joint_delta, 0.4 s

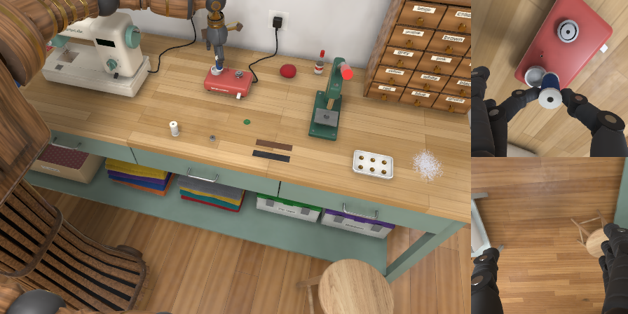R joints 53 0 61 0 -114 -90, 699 -237 214, 0 0 -100, 0 100 0, 126, tips 0 -75 145, 23 74 147, 0 74 147, -23 74 147. L joints -1 73 64 76 -81 95, 394 747 133, 1 0 -100, 50 -87 1, 22, tips 0 22 144, 23 -79 145, 0 -18 146, -23 -79 145. Torso joints 917. Camera 746 -253 984, -16 55 -82, 96 27 -1

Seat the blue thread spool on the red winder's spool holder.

R499500502500499500500 L461521491537529487485t500493498i500500500m500512496r500500500
